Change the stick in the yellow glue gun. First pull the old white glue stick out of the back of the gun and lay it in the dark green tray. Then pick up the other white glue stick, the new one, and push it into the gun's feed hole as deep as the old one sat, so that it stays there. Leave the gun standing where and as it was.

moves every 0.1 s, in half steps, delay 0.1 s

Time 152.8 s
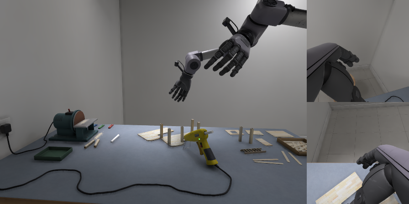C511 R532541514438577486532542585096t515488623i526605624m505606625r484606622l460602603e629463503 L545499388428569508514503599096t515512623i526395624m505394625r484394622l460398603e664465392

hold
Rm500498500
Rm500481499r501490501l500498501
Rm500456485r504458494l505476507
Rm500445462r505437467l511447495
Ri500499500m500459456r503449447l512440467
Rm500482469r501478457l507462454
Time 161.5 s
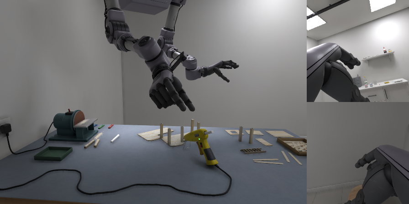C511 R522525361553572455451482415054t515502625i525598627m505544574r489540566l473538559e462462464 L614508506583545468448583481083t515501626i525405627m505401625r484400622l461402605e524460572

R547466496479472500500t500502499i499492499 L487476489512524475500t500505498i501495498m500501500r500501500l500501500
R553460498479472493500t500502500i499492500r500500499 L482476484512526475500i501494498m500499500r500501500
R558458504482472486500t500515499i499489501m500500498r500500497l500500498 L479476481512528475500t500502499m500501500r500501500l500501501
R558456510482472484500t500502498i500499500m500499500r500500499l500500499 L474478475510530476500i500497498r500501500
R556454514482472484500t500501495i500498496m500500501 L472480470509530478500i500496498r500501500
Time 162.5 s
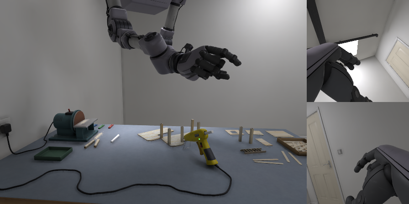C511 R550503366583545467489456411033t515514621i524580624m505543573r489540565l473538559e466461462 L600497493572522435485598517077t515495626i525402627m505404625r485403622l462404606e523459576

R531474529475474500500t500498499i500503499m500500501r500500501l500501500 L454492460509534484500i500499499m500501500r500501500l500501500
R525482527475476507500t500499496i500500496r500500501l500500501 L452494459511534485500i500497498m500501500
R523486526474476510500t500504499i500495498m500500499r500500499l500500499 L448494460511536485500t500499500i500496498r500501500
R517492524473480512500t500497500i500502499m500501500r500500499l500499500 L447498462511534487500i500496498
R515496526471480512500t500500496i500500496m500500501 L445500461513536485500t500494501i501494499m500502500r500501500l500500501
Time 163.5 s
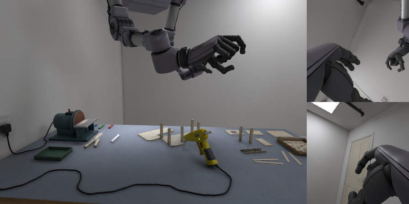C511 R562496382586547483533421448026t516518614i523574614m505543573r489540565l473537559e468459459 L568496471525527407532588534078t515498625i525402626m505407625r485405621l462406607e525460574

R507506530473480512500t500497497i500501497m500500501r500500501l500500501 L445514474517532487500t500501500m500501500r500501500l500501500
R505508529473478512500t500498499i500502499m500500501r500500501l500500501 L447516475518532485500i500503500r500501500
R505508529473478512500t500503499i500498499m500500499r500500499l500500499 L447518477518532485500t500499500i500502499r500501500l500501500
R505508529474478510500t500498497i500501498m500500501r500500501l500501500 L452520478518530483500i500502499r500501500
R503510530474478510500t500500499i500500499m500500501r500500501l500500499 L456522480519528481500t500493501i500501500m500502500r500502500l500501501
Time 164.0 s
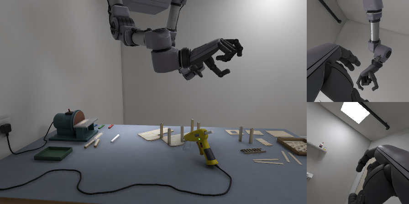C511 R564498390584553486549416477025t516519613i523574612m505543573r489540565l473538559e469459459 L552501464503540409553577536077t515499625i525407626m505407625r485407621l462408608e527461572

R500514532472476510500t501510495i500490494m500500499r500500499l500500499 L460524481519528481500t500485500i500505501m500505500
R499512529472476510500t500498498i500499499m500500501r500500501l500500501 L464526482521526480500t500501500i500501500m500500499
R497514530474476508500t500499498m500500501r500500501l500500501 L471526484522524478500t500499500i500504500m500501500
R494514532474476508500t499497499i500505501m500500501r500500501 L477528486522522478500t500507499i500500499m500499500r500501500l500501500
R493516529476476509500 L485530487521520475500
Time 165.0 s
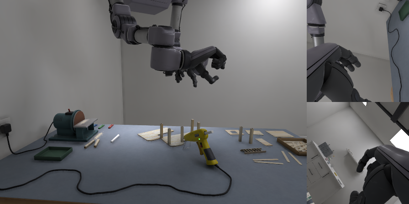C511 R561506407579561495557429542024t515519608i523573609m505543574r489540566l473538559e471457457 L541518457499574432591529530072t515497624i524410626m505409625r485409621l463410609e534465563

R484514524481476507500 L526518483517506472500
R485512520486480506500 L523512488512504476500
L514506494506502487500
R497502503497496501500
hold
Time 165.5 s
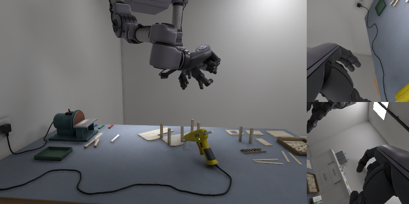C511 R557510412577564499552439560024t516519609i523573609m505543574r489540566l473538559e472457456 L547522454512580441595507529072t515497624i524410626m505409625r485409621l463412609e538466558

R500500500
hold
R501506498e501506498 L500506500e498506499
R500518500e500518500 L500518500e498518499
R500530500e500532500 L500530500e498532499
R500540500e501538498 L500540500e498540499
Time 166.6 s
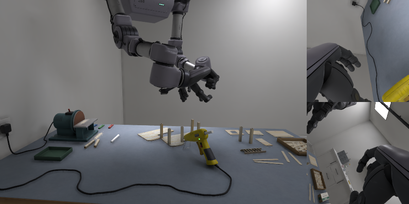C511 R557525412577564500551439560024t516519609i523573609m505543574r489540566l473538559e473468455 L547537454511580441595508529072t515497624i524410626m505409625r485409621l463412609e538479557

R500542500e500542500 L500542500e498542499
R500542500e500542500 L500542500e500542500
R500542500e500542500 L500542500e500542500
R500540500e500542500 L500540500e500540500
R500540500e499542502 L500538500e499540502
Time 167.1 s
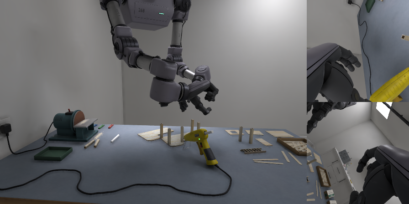C511 R557535412577564500551439560024t516519609i523573609m505543574r489540566l473538559e473480455 L547548454511580441595508529072t515497624i524410626m505409625r485409621l463412609e538490557

R500540500e499544502 L500540500e499542502
R500542500e500544500 L500542500e500542500
R500542500e500542500 L500542500e500542500
R500538500e499542502 L500538500e499542502
R500530500e496546507 L500530500e499540504
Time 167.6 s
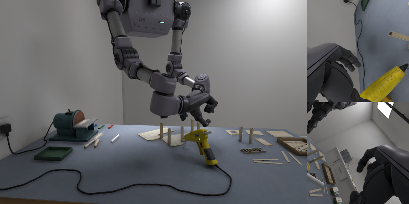C511 R557548412577564500551439560024t516519609i523573609m505543574r489540566l473538559e473491455 L547560454511580441595508529072t515497624i524410626m505409625r485409621l463412609e538502557

R500520500e497536510 L500520500e499532504
hold
hold
hold
hold
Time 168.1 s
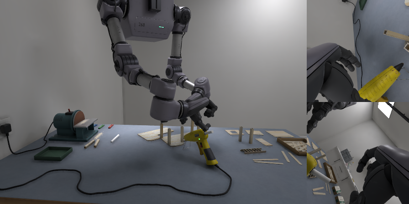C511 R557551412577564500551439560024t516519609i523573609m505543574r489540566l473538559e472498456 L547563454511580441595508529072t515497624i524410626m505409625r485409621l463412609e538508558

hold
R500502500 L502518488501500498500t500498500i500502500m500502500r500503500l500501500
R498502499499502502500t500501500i500499500 L502534475t500495500m500501500r501505500l501503500
R499502497t500503500i500498500 L502540469t501481499i499509500m500505499r501506500
R498504499499504504500t500501500i500499501 L502538473t500498500i500502500m500503500r500502500l500499499
Rt500502500i500498500 L505534478t500499500i500503500m500505500r500504500l500499499
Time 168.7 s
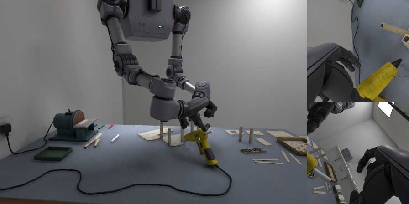C511 R557551411576565499553439560022t516520609i523572609m505543574r489540566l473538559e472498457 L547569450512580441596507529062t515490624i524413626m505411625r486414621l465418611e539508552

R499502502499502504500t500505499i499495499m500500497r500500497l500500498 L505532478t500501500i500504500m500506501r501506500l500500498
R501502498499502504500t500501500i500499500m500501500r500500499l500499500 L503530478t500494500i499508500m500509500r501509500l501503498
Rt500503499i500497499m500500499l500500499 L504526480t500490500i499510500m500510500r501510500l501504498
R498502499500502500500t500498500i500502500m500500502r500500502l500500501 L504516489t500489500i499511500m500511500r501511500l501506499
Ri500501500 L501506496t500490500i499511500m500511500r501511500l502508500
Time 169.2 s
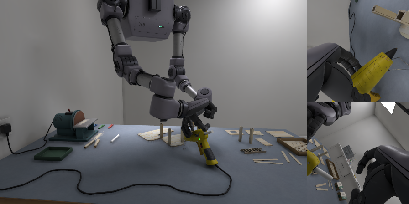C511 R557552411574567496556442559018t516524608i523569609m505544573r489540565l473537559e472499458 L549577444512580441596507529046t515483624i523423626m505422625r487423621l465422609e541509544

R499500502i500502501m500500501 Lt500490500i499506500m500510500r500505500l502510500
Lt500504500m500505500r500505500l501505500
Lt501484496i499508498m500503499r500502500l501505500
Lt503467489i499517495m500507497r500504499l501504500
Lt505455480i498522492m500510495r500505498
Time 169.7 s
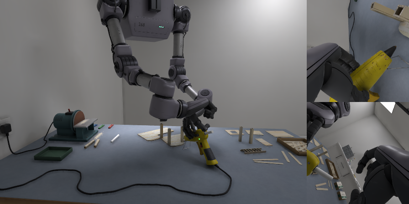C511 R557552411574567496556442559020t516522608i523570610m505544574r489540566l473538559e471500459 L549578443512580441596507529031t515478625i522432626m505432626r487433622l468433609e542509544

Lm500511495r500506498
Lt505456480i498525491m500514495l500503500
hold
Lt504458481m500514495
R500502500 Lt504463485i498522493m500512496r500505499
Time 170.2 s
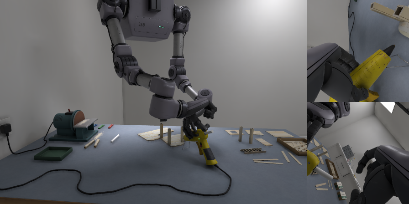C511 R557552411574567496556442559020t516522608i523570610m505544574r489540566l473538559e471500459 L549578444512580441596507529029t515476624i522432626m505432625r487432621l468435610e542509544

R501512509508506501500 Lt503467488i498519494m500511497r500504499
R504524520516514501500i500499500 L500500500500502500500t502470490i499518495m500510497
R507536530523520499500t500501500 Lt502472491i499517495m500509497
R509540532524522497500i500498500 L500500500500500500500t502473491i499516495r500503499
R507542532521520499500t500502500i500498499 L500500500t501475492i499515496m500508497
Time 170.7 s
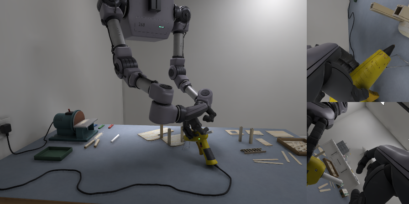C511 R558558416574567497561435544019t516523608i523570610m505544574r489540566l473538559e471501462 L549578443512580441596507528029t516476624i522432626m505432626r487432622l468436610e542509543

R508538528517516499500t500507499i499493498m500500498r500500498l500500499 Lt501474492
R509534524511510499500t500502500i500497500m500499500r500500499l500500501 Lt502470490i499517495m500509497
R509526518t500503501i500496501m500500501r500500501 Lt502466488i498519494m500510497r500504499
R507516511t500501501i500496501m500500501r500500501l500500501 Lt503465487i498520494m500510496
Rt500502500 Ll500502500
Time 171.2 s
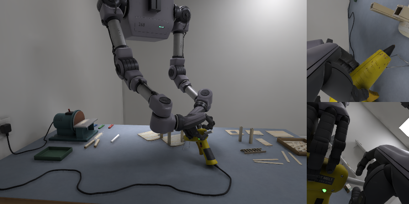C511 R560566422574567497565430531012t516527608i522564610m505543574r489540566l473538560e472502465 L549578443512580441596507528029t516476624i522432626m505432626r487433621l468436610e542509544

Rt500503500i500495500
Rt500504500i500495500
Ri500495500 Ll500503499
Rt500504500i500495500 Lt502466488i499519494l500503499
Rt500504500i500495500
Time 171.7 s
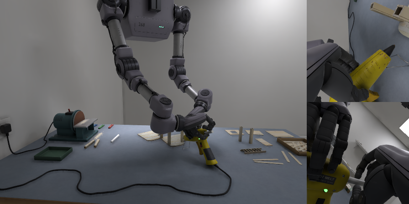C511 R560567422574567497565430531003t516532609i522557610m505543574r489540566l473538560e472501465 L549578443512580441596507528029t516477624i522432626m505432625r487433621l468436609e542509544

Rt500504500i500501500 Lt502467488l499501500
Rt500502499i500496498l500500499 Lt502468489i499518494m500509497r500503499l499501500
Rt501510494i499489492m500500497r500500498l500500498 Lt502469489l499501500
Rt503516490i499482487r500500497l500500497 Lt502469490i499517495l499501500
Rt502512493i499488492m500500497r500500497 Ll499501500
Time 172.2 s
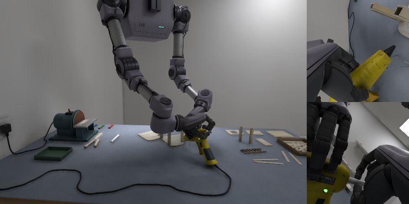C511 R560567422574567497565430531000t515534608i522554609m505543574r489540566l473538559e472502465 L549578444512580441596507528029t515477624i522432626m505432625r487433621l468436609e542509544

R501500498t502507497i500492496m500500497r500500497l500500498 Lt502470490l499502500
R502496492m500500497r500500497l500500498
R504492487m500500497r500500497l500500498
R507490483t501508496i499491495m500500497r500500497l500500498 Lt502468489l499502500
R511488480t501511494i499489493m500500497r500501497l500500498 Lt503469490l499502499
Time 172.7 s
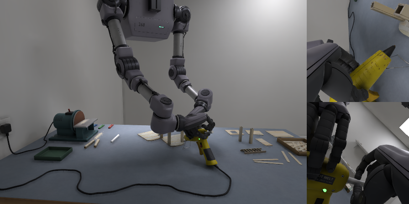C511 R560566421574567497565430531000t516534608i521553609m505544568r489540560l473538555e472501464 L549577443512580441596507528029t515477624i522433626m505432625r487432621l468435610e542509543

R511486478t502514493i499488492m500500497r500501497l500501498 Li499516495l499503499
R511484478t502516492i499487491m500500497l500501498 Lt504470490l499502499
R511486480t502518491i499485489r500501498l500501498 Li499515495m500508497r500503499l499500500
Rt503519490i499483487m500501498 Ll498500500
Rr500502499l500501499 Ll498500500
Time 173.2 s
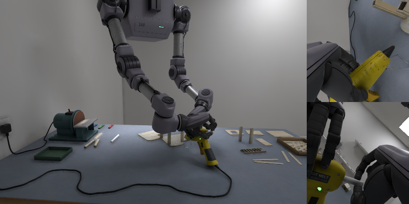C511 R562565419574567497565430531000t516535607i521553609m505544564r488541557l473539552e474499461 L549577442512579440596507529029t513477624i522433625m505432625r487432621l468436609e542509543

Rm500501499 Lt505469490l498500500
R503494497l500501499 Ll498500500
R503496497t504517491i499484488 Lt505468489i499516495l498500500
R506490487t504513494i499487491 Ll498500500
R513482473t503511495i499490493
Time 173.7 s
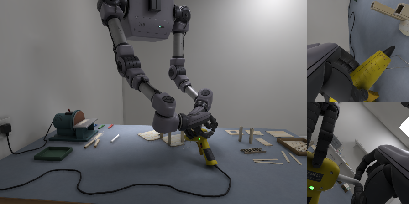C511 R562564418574567497565430531000t514535607i521552609m505545563r488543556l472540551e474499460 L549577443512580441596507528029t514477625i522433625m505432625r487432621l468435609e542509543

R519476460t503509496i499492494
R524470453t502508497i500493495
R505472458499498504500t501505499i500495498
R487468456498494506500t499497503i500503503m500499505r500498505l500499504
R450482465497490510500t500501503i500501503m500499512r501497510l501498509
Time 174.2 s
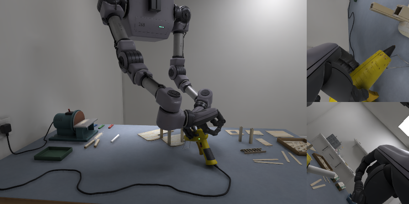C511 R565558408573568497565431532000t516539606i521549607m505545563r488543556l472540551e477494452 L549578444512580441596507528029t515477624i522432625m505432625r487432621l468434609e542509544

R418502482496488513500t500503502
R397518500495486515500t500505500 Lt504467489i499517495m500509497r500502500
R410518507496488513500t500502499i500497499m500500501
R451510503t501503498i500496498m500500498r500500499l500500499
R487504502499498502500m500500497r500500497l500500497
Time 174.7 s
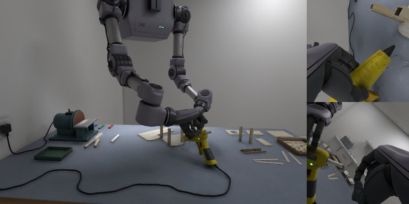C511 R544559405565576501569440541000t515540609i521550610m505544574r489540565l473538560e466499454 L548578444512580441596507528029t515476624i522432626m505432625r487432621l468434609e542509544

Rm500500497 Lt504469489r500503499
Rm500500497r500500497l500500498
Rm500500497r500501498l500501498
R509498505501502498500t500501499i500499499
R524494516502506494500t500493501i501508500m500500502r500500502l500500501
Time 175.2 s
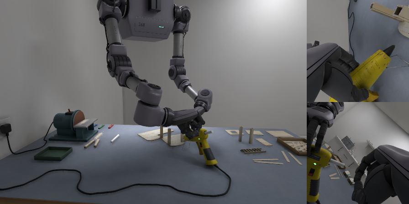C511 R543560405565576502569440542000t515540609i521550610m505544570r489541562l473538556e465500455 L549578443512580441596507528029t515476624i522432626m505432625r487432621l468434609e542509544

R538494527503510490500t500486500i502517500m500500505r500499504l500499504
R543492531504512489500t501485500i502518500m500500505r500499505
R543494531506512489500t500489500
R541496530506512489500t500495500r500500501
R534506532503510490500t500499500i500501500
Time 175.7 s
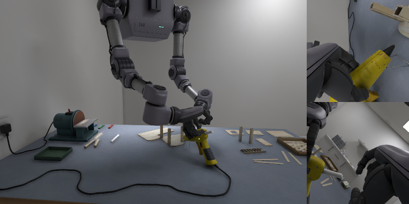C511 R554558412571570498567433533017t516524609i523569610m505544574r489540566l473538559e467502462 L549578443512580441596507528029t516476624i522432626m505432625r487432621l468434609e542509544

R522520535502506494500
R514530534501502496500
R510534528t500504499i499496499m500500499r500500499 Lt503470490r500502500
R508530521t500502500i500499500m500500501r500500501
R509528518t500505500i500496500m500500501r500500501
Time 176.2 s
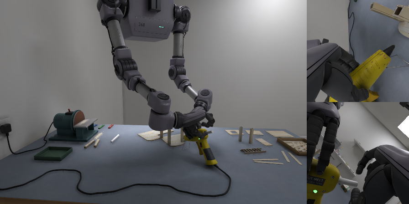C511 R559564420574567496565430530014t516526608i523567609m505544574r489540566l473538559e470503466 L549578443512580441596507528029t515476624i522432626m505432625r487432621l468434609e542509544

R506518513t500503500i500496500
R504508506i500495500
Ri500495500m500500499r500500499
Rt500502500i500496500
Rt500502500i500495500
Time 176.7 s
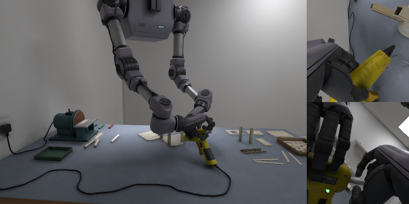C511 R560567423574567496565430530008t516530608i522561609m505544574r489540566l473538559e472502465 L549578443512580441596507528029t515476624i522432626m505432625r487432622l468434609e542509544

Rt500503500i500495500
Rt500503500i500495500
Rt500504500i500495500
Rt500504500i500501500
Rt501505497i500494496
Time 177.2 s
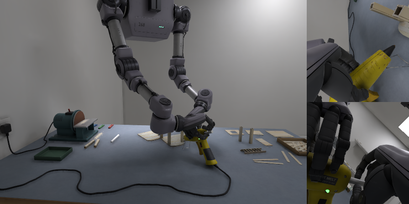C511 R560567423574567496565430530001t516533609i522555610m505544574r489540566l473538559e472502465 L549578443512580441596507528029t515476624i522432626m505432625r487432622l468434609e542509544

Rt502514492i499485490m500500497r500500497l500500498
Rt503522486i498478483
Rt504523486m500500497r500500497l500500497
R501498496t505524486i498479484m500500497r500500497
R504494489m500500497l500500498
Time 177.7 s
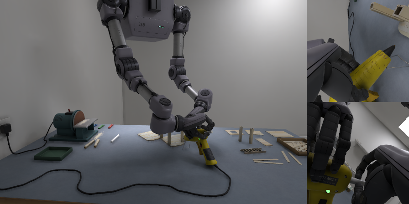C511 R560567423574567496565430529000t514536607i521553608m505544571r489540563l473538557e472502465 L549578443512580441596507528029t515476624i522432626m505432625r487432622l468434609e542509543

R506490483m500500497r500500497l500500498
R508488482m500500497r500501497l500500498
R511486480
R512484476i498479483m500500497r500501498l500501498 Li499516495r500504499
R511484478
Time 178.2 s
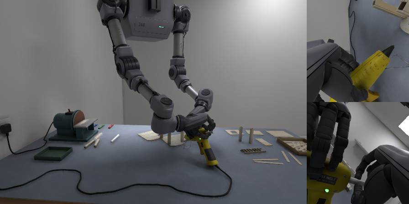C511 R561566421574567497565430529000t515536608i521553609m505544566r488541558l473538554e473501463 L549577442512579440596507529029t514477624i522432626m505432626r487432622l468434609e542509543

R510486482m500500497r500501498l500501498
Rt505521488i498480485m500501498l500501498
R500500500t506522487i499479484r500501499
Rt506523486i498478483r500501499l500501499
hold
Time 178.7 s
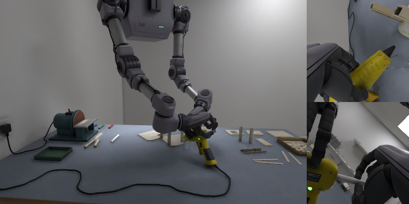C511 R562564418574567496565430529000t514536607i521553609m505545563r488542556l472539551e474499461 L549578443512580441596507528029t515477624i522432626m505432625r487432622l468434609e542509544

Rl500501500
R502496492t505519489i499481486
R509488480t505515493i499485490
R515482467t504512494i499488492
R516480463t503510495i499489493
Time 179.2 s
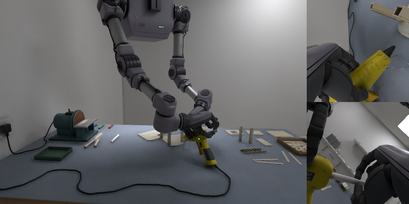C511 R563563415574567496565430529000t515536608i521553609m505545563r488543555l472540551e475499459 L549578444512580441596507528029t515477624i522432626m505432625r487432622l468434609e542509544

R509474459499498502500t503509496i499490494
R493468456499496504500t503508496i499491494
R462476461498492508500i499492495
R425496478494488513500t503508496
R403512496493486515500t503507497i500493496
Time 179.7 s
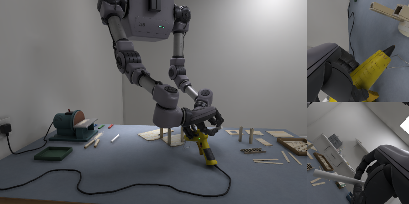C511 R560557405571570498566433533000t515535608i521553609m505545563r488543555l472540551e475495452 L549578443512580441596507528029t515477625i522432626m505432625r487432622l468434609e542509544

R393520505495486515500
R396522509495486515500
R397522513495486515500t502507497 Lt505469489
R398522516496486513500
R400522516496486513500i500494496
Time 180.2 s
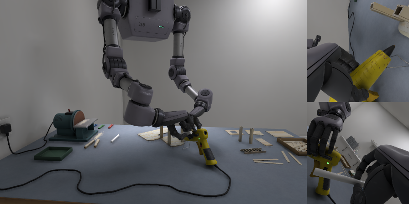C511 R531562407561579502570445546000t515534608i521553610m505545563r488543555l472540551e459502457 L549578443512580441596507528029t516476624i522432626m505432625r487433621l468434609e542509544

R400520516494486513500 Lt504467488i499518494m500510496
R399520520494486513500 Lt504466487i499519494l500501500
R400518523496486513500 Lt504465487i499520494m500511496
R398518524495486515500
R400518524495486515500 Ll500501500
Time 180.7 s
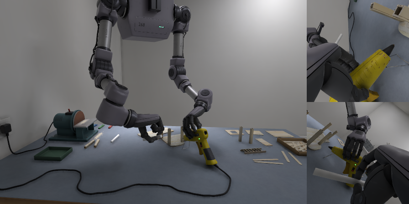C511 R504568413550586505570456557000t515534608i521554610m505545563r488543555l472540551e442504462 L549578443512580441596507528029t516476624i522432626m505432625r487433621l468435609e542509544

R397518526496486513500
R397514526496486513500 Lt503467488i499519494m500510497
R398512528495486515500
R398512528495486515500 Lt503468489
R400512529496486513500
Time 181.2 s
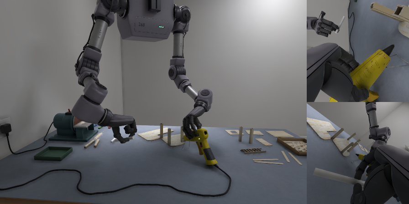C511 R476572420537593506567469567000t515534608i521554610m505545563r488543555l472540551e424502467 L549578443512580441596507528029t516476624i522432626m505432625r487433621l468435609e542509544

R400512529496486513500 Lt503469489i499518495
R400510531495484515500
R399508533495484515500 Lm500509497
R399508533495486515500 Lt502470490
R397508532495486515500 Li499517495
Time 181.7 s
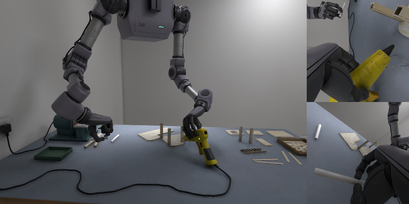C511 R449575428524597506560480577000t515534608i521554610m505545563r488543555l472540551e408497472 L549578443512580441596507528029t516476624i522432626m505432625r487433621l468435609e542509544

R399508533495486515500
R401508533495486515500
R401508533495484515500
R404510532493484515500
R401514533493484517500
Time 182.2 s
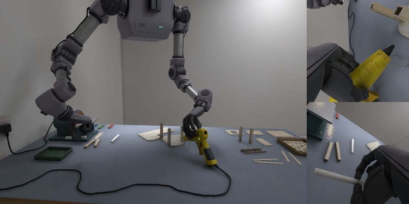C511 R421577437510599503551492586000t515534608i521554610m505545563r488543555l472540551e393488477 L549578443512580441596507528029t515476624i522432626m505432625r487433621l468435609e542509544

R415518529495486515500 Lt502471490
R438526522497490510500
R462524513498494506500
R484512505499498504500
R497502501
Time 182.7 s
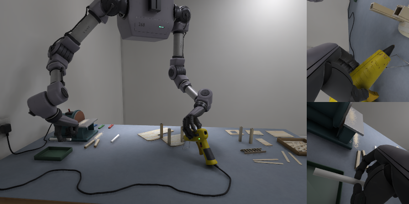C511 R404582443501600500543500590000t515534608i521554610m505545563r488543555l472540551e388484480 L549578444512580441596507528029t515476624i522432626m505432625r487433621l468435609e542509544

hold
hold
R485518501
R470536503
R467544506
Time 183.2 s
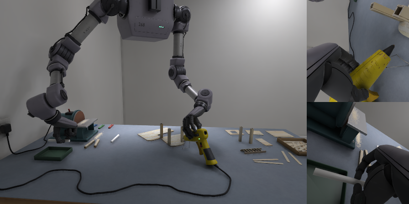C511 R402584443500600500543500590000t515534608i521554610m505545563r488543555l472540551e389485480 L549578443512580441596507528029t515476624i522432626m505432625r487433621l468435609e542509544

R467546506
R475544505
R487542502
R496538499
R500532500t502505498i500495497
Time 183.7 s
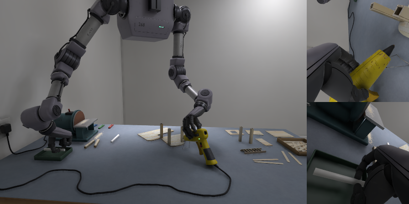C511 R395597444501600500543500590000t515534608i521554610m505545563r488543555l472540551e398492476 L549578443512580441596507528029t515476624i522432626m505432625r487433621l468435609e542509544

R500518500t501502499i500498499
R500506500t500499500i500501500
hold
Rt500499500i500501500
Rt500499500i500501500
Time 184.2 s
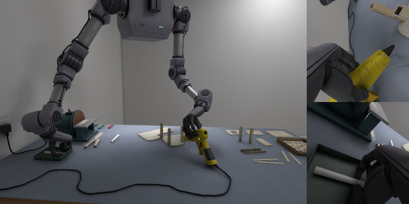C511 R395600444500600500543500590002t515533608i522555610m505545563r488543555l472540551e403494473 L549578443512580441596507528029t515476624i522432626m505432625r487433622l468435609e542509544

Rt500497500i500503500
Rt500493501i501509500m500499503r500499503l500499502
Rt500494500i501509500m500499506r500499505l500499504
Ri500505500r500499506l500499504
Ri500502500m500500506r500499505l500499505
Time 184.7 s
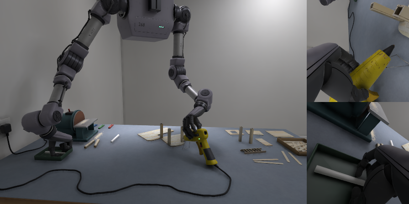C511 R395600444500600500543500590011t515527608i522563609m505544567r488542559l472539554e403494474 L549578443512580441596507528029t515476624i522432626m505432625r487433622l468435609e542509544

Rt500501500i500501500m500500506r500498506l500498505
Ri500499500
Rt501503499i500497499m500500501r500500501l500499501
Rt501506498i500494498m500500497r500500497l500500497
Rt500501500i500501500m500500501r500500501l500500501
